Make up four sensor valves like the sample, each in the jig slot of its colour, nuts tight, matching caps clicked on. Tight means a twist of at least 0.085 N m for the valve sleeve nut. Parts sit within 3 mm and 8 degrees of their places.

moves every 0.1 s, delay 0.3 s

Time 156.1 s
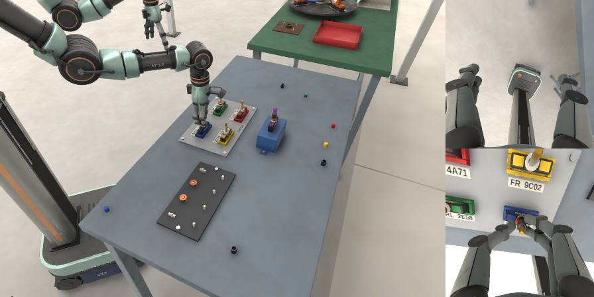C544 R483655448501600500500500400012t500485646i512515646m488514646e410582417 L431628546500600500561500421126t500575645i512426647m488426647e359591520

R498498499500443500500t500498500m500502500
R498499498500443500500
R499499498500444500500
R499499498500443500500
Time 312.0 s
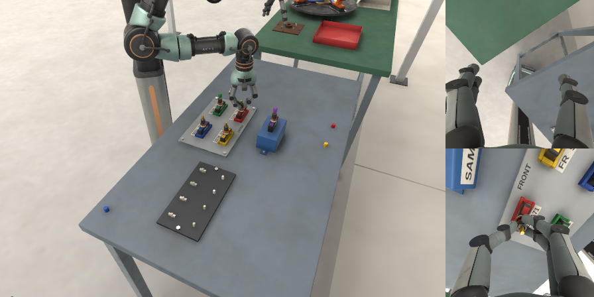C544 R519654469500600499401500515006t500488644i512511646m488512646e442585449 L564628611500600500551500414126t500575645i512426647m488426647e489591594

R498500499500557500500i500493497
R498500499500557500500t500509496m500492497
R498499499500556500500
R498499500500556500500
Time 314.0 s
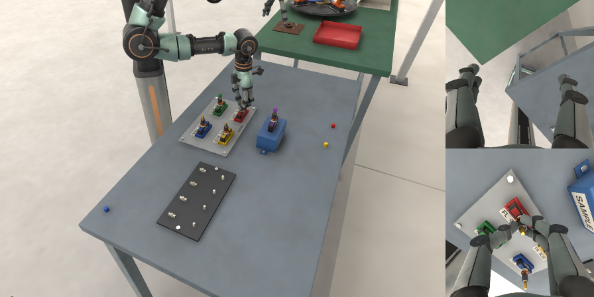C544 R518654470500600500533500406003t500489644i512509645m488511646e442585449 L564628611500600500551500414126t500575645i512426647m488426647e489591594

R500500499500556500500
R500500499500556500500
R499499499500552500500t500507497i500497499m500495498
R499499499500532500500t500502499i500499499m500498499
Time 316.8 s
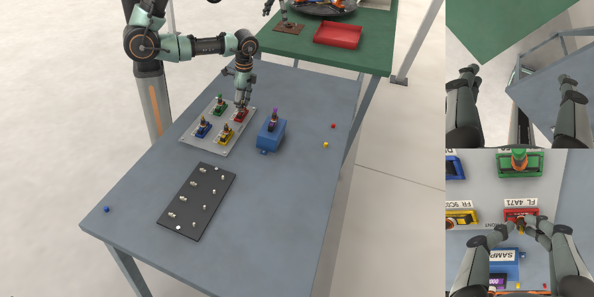C544 R518654469499600500521500598016t500483646i512516647m488516646e442585448 L564628611500600500551500414126t500575645i512426647m488426647e489591594

R500499500500445500500
R500499501500444500500
R500500501500444500500t500505499i500496500m500497500
R499500501500443500500t500506499i500495500m500496500
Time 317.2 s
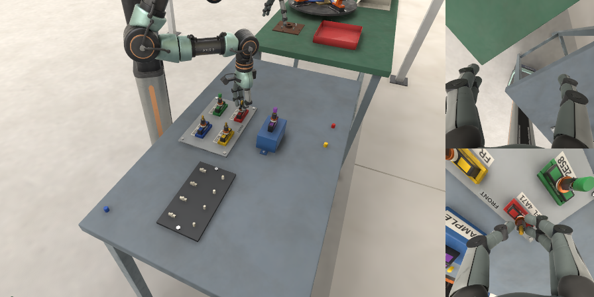C544 R518654469500600499441500581016t500483646i512516647m488516646e443585448 L564628611500600500551500414126t500575645i512426647m488426647e489591594

R499499501500448500500t500505500i500495500m500496500
R499499500500468499500t500504500i500495500m500496500
R499499500t500499500i500495500m500501500
R499499500500498500500t500503499i500498499m500498500
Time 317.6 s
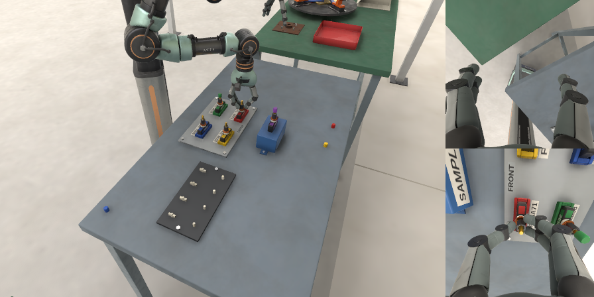C544 R519655469500600499402500519010t500486645i512513647m488514646e443585449 L564628611500600500551500414126t500575645i512426647m488426647e489591594

Rt500508497i500496498m500496498
Rm500494498
Rt500508497i500496498
R499500500500504500500i500494498m500493498
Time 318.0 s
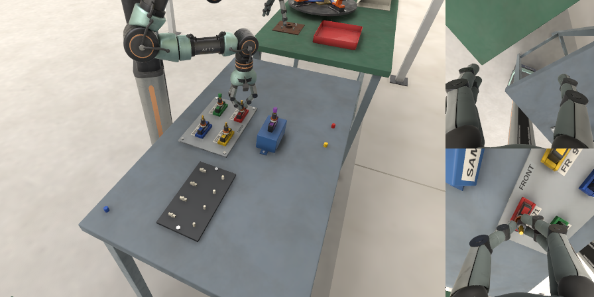C544 R518654470500600499400500490008t500487646i512510647m488513647e442585449 L564628611500600500551500414126t500575645i512426647m488426647e489591594

R499500499500524500500
R499500499500545500500
R499500499500553500500
R499499499500555500500t500508497i500495498
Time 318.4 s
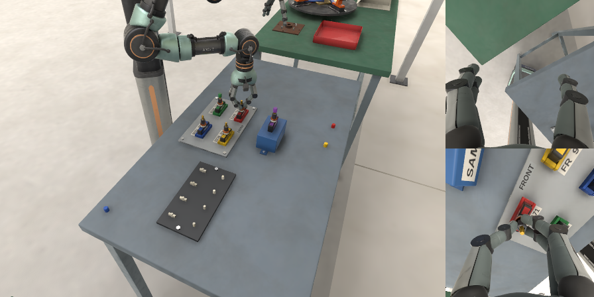C544 R519655470500600499400500498005t500489645i512510646m488512646e442585449 L564628611500600500551500414126t500575645i512426647m488426647e489591594

R498499499500557500500t500509496i500494498m500494498
R498499499500557500500t500510495i500494497m500493497
R498500499500557500500i500493497m500492497
R498500499500556500500t500510496
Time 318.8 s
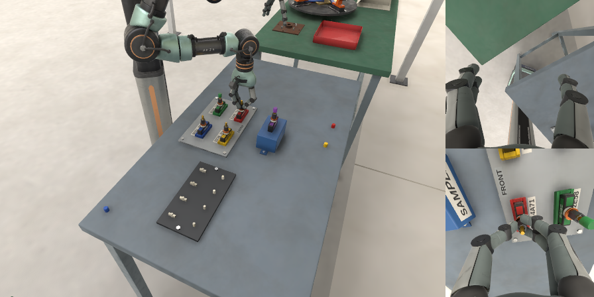C544 R519655469500600499428500570002t500490645i512509646m488511646e443585449 L564628611500600500551500414126t500575645i512426647m488426647e489591594

R498499500500557500500
R498499500500556500500
R498499500500557500500
R498500500500556499500
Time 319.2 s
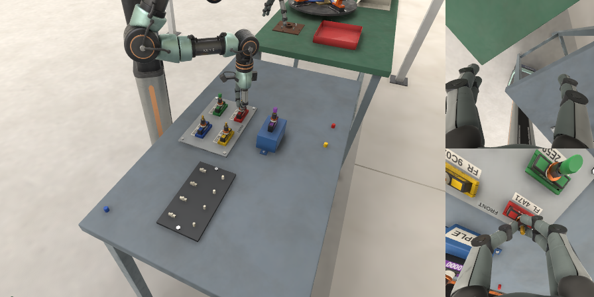C544 R518655469499600500506500600002t500490645i512509646m488510646e443585448 L564628611500600500551500414126t500575645i512426647m488426647e489591594

R499500501500555499500
R499499501500556500500
R499499501500557500500
R499499501500557500500
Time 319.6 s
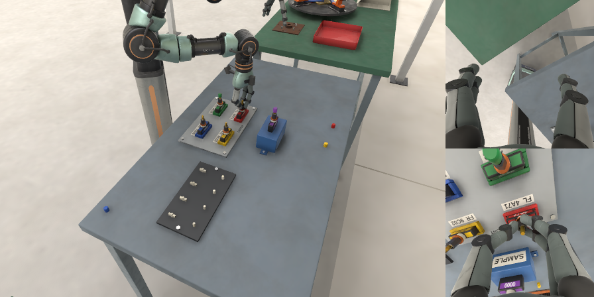C544 R517655469500600500578500562002t500491645i512509646m488510646e442584448 L564628611500600500551500414126t500575645i512426647m488426647e489591594

R499499501500556500500
R499500501500556500500
R500500501500556499500
R500499500500557499500
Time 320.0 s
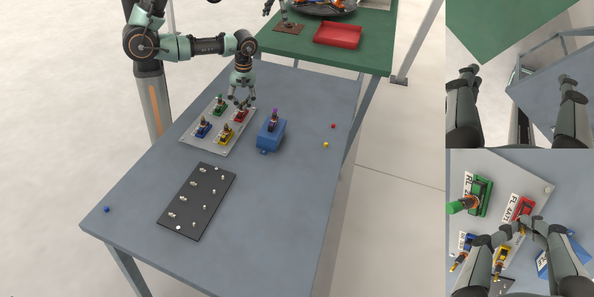C544 R517655469500600500600500492002t500491645i512509646m488510646e442585448 L564628611500600500551500414126t500575645i512426647m488426647e489591594

R500499500500556500500
R500500500500556500500
R500500500500557500500
R500500499500556500500
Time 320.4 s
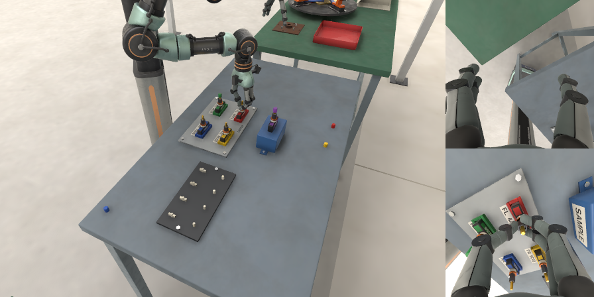C544 R518655470501600500560500420002t500491645i512509646m488510646e441585449 L564628611500600500551500414126t500575645i512426647m488426647e489591594

R500500499500556500500
R499500499500557500500
R499500499500557500500
R499500499500553500500t500507497i500495498m500494498
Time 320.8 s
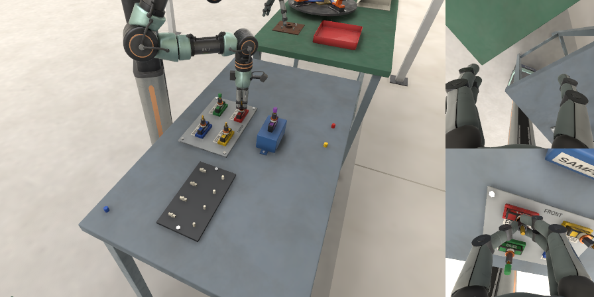C544 R518655470500600500470500405002t500491645i512509646m488510646e442585450 L564628611500600500551500414126t500575645i512426647m488426647e489591594

R500500499500532500500t500502499i500498499m500498499
R499499499500506500500t500499500i500501500m500501500
R499499500500477500500t500498500i500502500m500502500
R498499500500455500500t500497500i500504500m500503500
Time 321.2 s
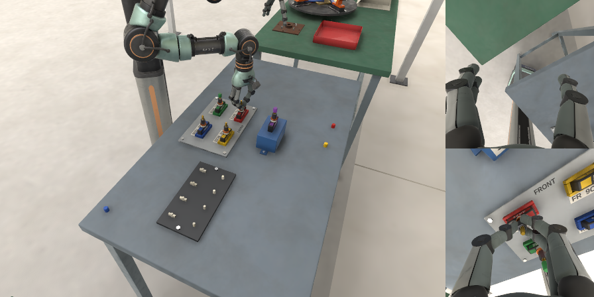C544 R518655470500600500411500453002t500490645i512509646m488510646e442585450 L564628611500600500551500414126t500575645i512426647m488426647e489591594

R498499501500446499500t500496500i500504500m500505500
R498499501500444499500t500496500i500505500m500505500
R498500500500444500500t500496500
R499500500500443500500t500498500m500501500
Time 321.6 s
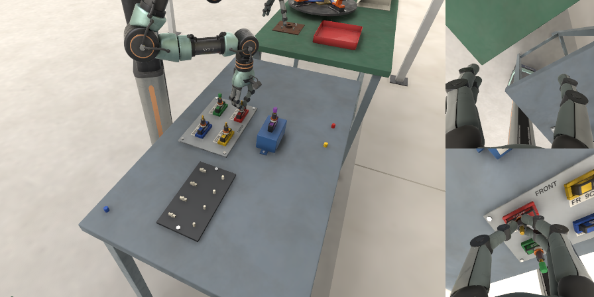C544 R518655470500600500438500421009t500487646i512512646m488513646e442585450 L564628611500600500551500414126t500575645i512426647m488426647e489591594

R499499500500444500500
R499499499500443500500
R498499499500443500500
R498499499500445500500
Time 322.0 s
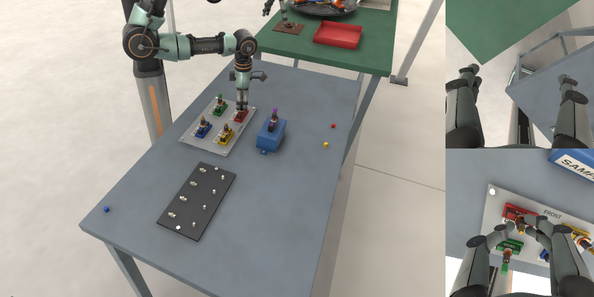C544 R518655470501600500507500400016t500483646i512516646m488517646e441585450 L564628611500600500551500414126t500575645i512426647m488426647e489591594

R498499499500444500500
R499500499500444500500
R499500499500445500500
R499499499500445500500
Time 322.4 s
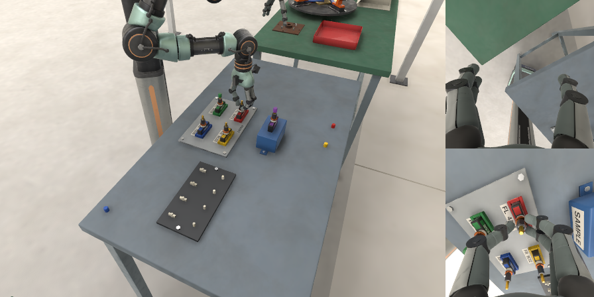C544 R518655470500600501586500448016t500483646i512516646m488516646e442584449 L564628611500600500551500414126t500575645i512426647m488426647e489591594

R499499499500444500500
R500499499500443500500
R500499499500443500500
R500500499500444500500
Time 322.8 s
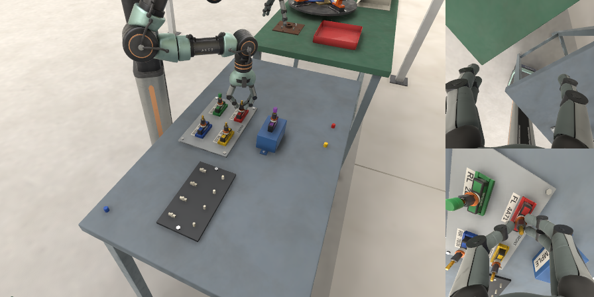C544 R517655469500600501598500519016t500483646i512516646m488516646e442584448 L564628611500600500551500414126t500575645i512426647m488426647e489591594

R500500499500445500500
R500499499500444500500
R500499500500443500500
R501499500500443500500
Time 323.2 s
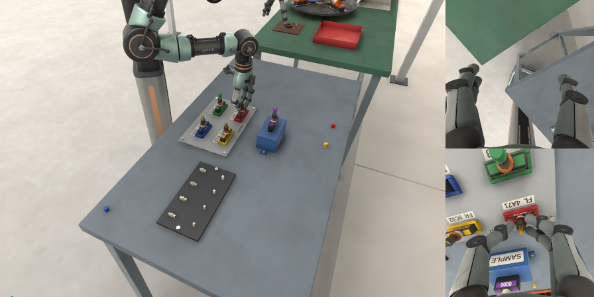C544 R518655469499600500551500586016t500483646i512516646m488516646e442585448 L564628611500600500551500414126t500575645i512426647m488426647e489591594

R500500500499444500500
R500500501499443500500
R499499501500443500500
R499499500500445500500t500504500i500496500m500496500
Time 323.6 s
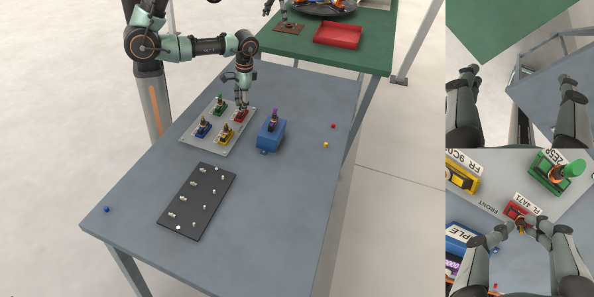C544 R518655469499600500459500591016t500483646i512516646m488516646e443585448 L564628611500600500551500414126t500575645i512426647m488426647e489591594

R499500500500445500500t500505500
R500500501500448500500t500505500i500495500m500496500
R500499501500467500500t500505500i500495500m500495500
Rt500500499i500495500m500501500
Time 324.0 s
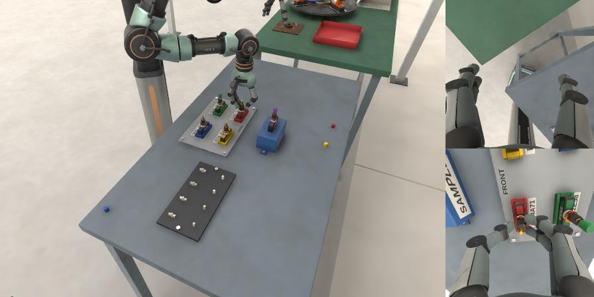C544 R518655469500600499408500539015t500483646i512515646m488516646e442585449 L564628611500600500551500414126t500575645i512426647m488426647e489591594

Rt500503498i500498499m500499499
Rt500507497i500496498m500496498
Rt500509497m500494498
hold
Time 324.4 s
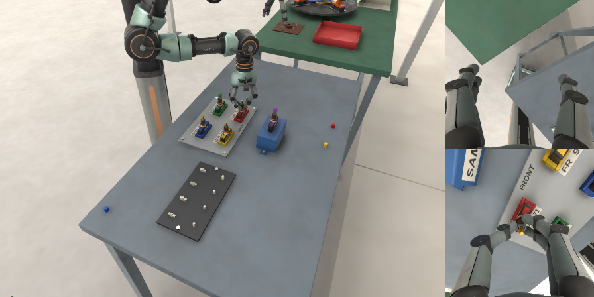C544 R519655469500600499400500490008t500487646i512511647m488513647e443585450 L564628611500600500551500414126t500575645i512426647m488426647e489591594

Rm500493498
R499500499500517500500i500497499m500492497
R499500499500540500500m500491497
R499500499500552500500
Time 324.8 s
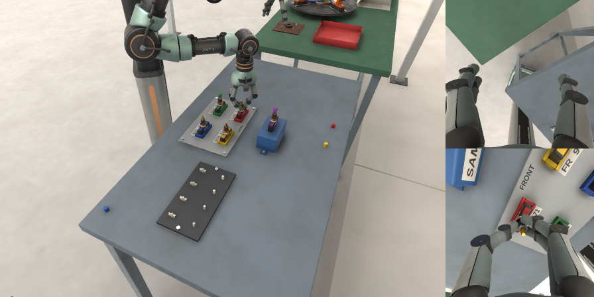C544 R519655470500600499400500491005t500490645i512509646m488513647e442585450 L564628611500600500551500414126t500575645i512426647m488426647e489591594

R498500499500556499500t500507497i500497498m500490496
R498499499500556499500t500508496i500496498m500490496
R499499499500556500500t500509496
R499500499500556500500m500490496
